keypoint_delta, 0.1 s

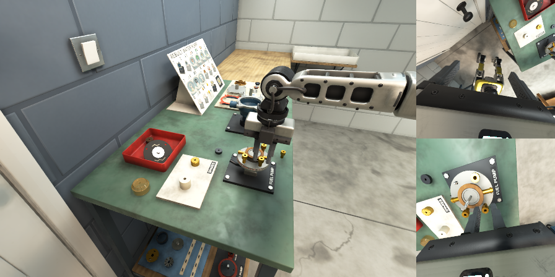R 149 357 403, 0 100 0, 93 0 -36, 24. L -267 1 163, 0 100 0, 91 0 42, 110. Base. Head -25 36. Camera 459, 0 59 81, 100 0 0

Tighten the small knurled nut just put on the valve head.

R499499500498500478502500522 L500500500 B500500500
